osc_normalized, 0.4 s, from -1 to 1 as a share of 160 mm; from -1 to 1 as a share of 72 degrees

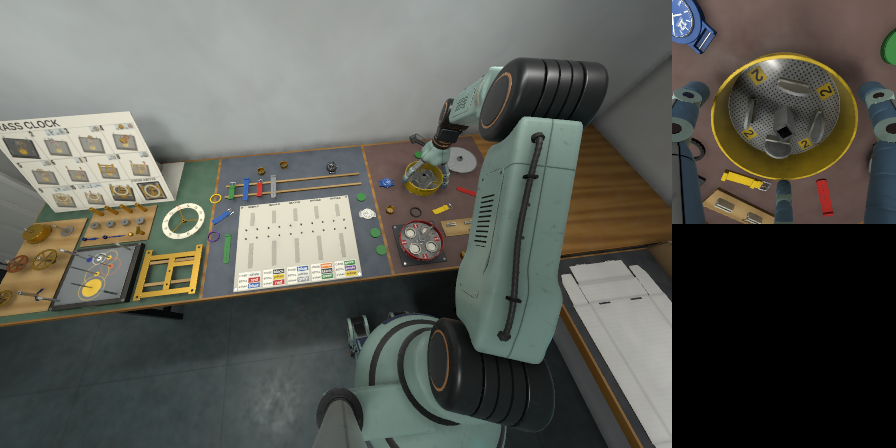R 548 -185 847, 0 0 -100, 25 -97 0, 142, tips 0 -82 146, 71 41 146, -71 41 146. Base. Head -6 63. Camera 35 203 1510, 45 -5 -89, -11 -99 0

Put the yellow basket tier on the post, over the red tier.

[0.001, -0.001, -0.039, 0.000, 0.000, 0.000, -1.00, 0.000, 0.016, 0.000, -0.015, -0.010, 0.000, 0.012, -0.004, -0.001, 0.000, 0.000, 0.000, 0.000, 0.000]
